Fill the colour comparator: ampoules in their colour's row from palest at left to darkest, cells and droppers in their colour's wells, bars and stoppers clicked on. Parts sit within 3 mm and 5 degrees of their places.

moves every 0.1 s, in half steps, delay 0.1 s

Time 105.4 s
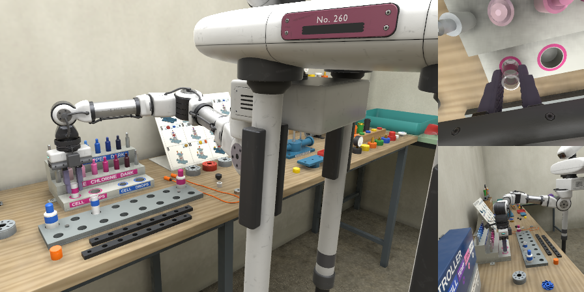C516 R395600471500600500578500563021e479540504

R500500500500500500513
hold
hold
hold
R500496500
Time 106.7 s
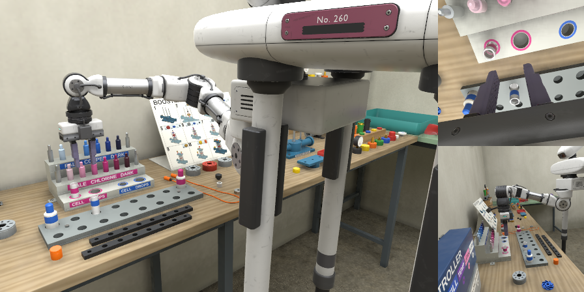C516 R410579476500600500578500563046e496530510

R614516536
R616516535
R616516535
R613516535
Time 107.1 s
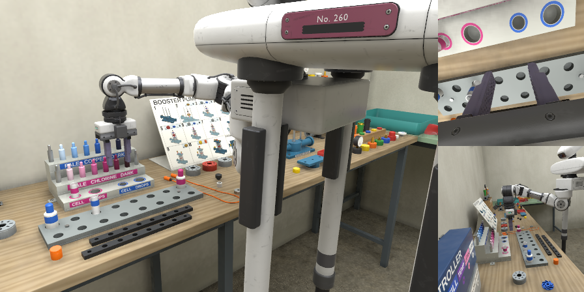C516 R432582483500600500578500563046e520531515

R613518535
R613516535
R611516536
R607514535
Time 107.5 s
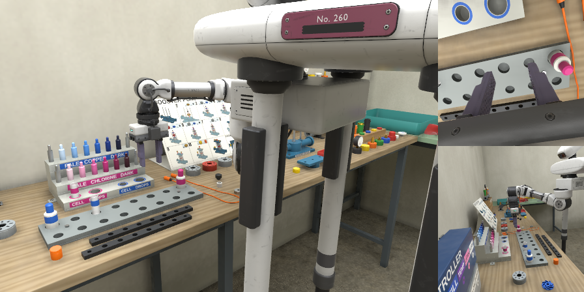C516 R455585490500600500578500563046e545535514

R589512527
R565508520
R534506512
R513502504
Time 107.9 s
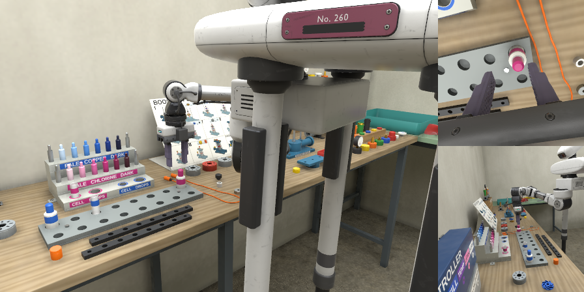C516 R471587496500600500578500563046e561539510

hold
hold
R500522500
R500544500
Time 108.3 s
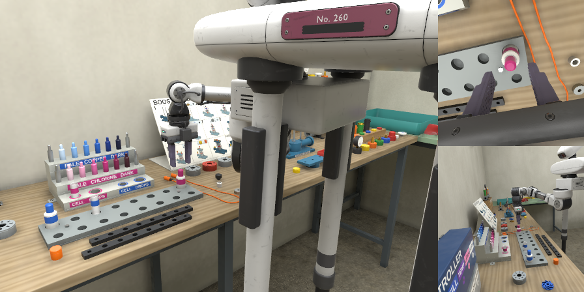C516 R472587496500600500578500563046e561539510

R500558500
R500556500
R500550500
R500540500
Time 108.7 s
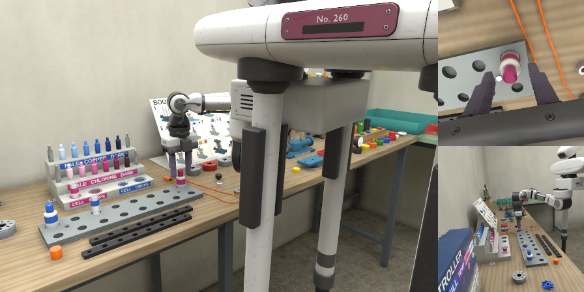C516 R472598496501600500578500563046e561545511

R500524500
hold
hold
R500500500500502500480
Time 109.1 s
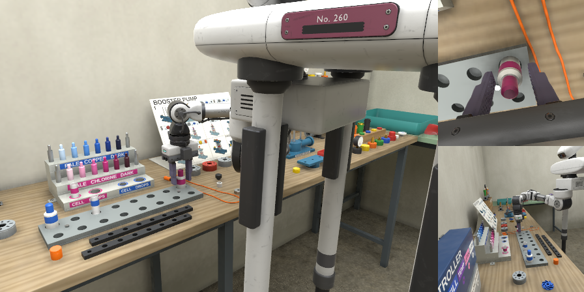C516 R472603496500600500578500563046e561546511

hold
R500500500500500500500
hold
hold
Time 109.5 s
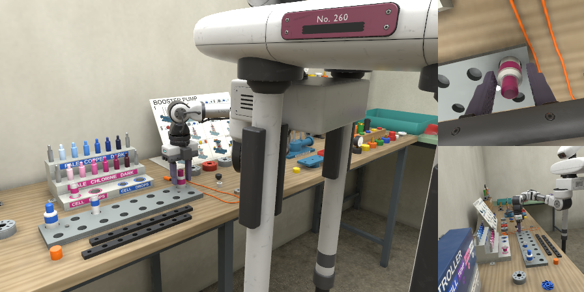C516 R472603496500600500578500563029e561546511

hold
hold
R500500500500500500496
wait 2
R500472500
R494444500
R477422497
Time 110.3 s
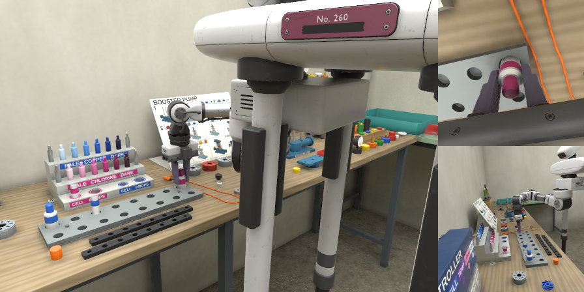C516 R472599496500600500578500563029e561544511

R456420490
R427442483
R405472478
R393498477e384476519
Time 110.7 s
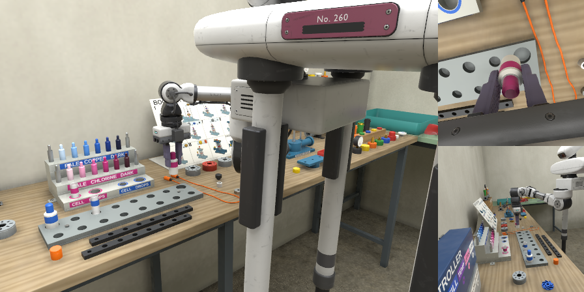C516 R462586493501600500578500563029e546536514

R390508477
R391512475
R391512475
R391514475
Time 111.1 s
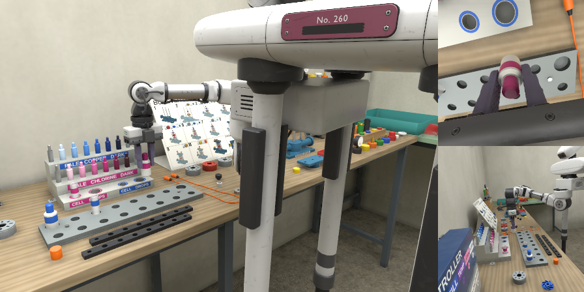C516 R440587488501600500578499563029e522534516

R391512475
R393514477
R397516478
R412520482
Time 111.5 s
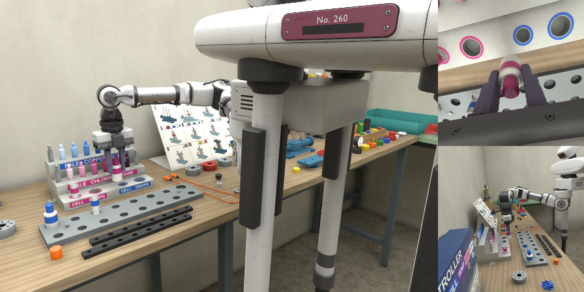C516 R418590483501600500578500563029e500535513

R434520487
R463520494
R486514497
R500508500
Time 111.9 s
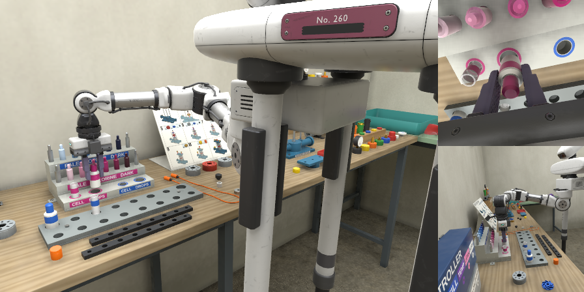C516 R406594481501600500578500563029e492537510

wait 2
R500500500
hold
R500504500
R500512497
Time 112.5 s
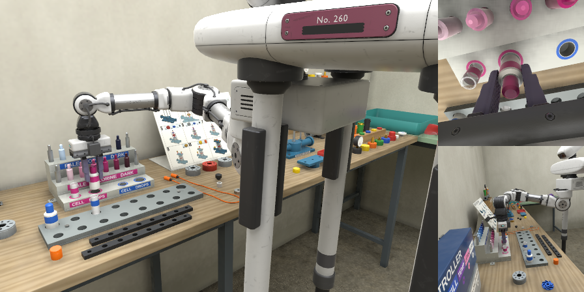C516 R406595481500600500578500563029e492538510

R500518497
R501522499
R500524500
R500530500
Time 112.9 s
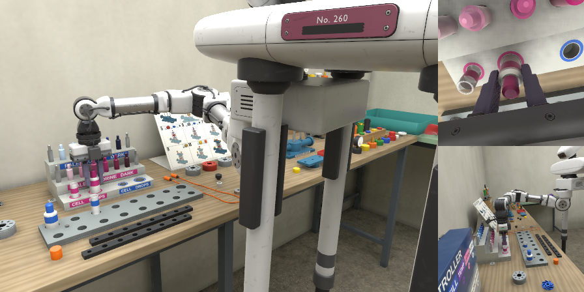C516 R407599481500600500578500563029e492540511

R500526500
hold
R500502500
hold
